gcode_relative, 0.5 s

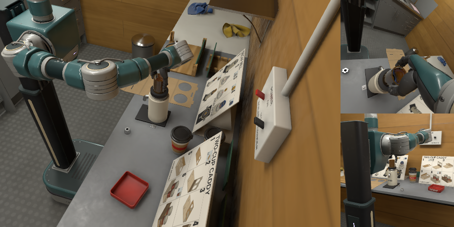R 486 77 231, 0 -2 -100, -74 67 -1, 66, tips 15 6 124, 24 87 125, 7 88 126, -10 40 66, -21 39 59. Base. Camera 690 -745 912, -12 68 -72, 96 25 8

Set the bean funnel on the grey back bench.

G91 G1 X-0.9 Y0.4 Z0.3 A0.0 B0.2 C-35.6 S66.1
